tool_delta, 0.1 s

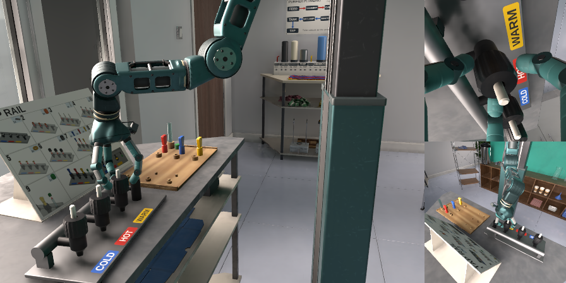R -235 339 821, 16 95 -25, 51 -30 -81, 51, tips 0 -34 152, 29 17 153, -29 17 152. Base. Camera 439, -1 29 96, 100 3 0

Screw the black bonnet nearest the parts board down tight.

R501500499500515451497t500502500i497498500m502499500 B500500500
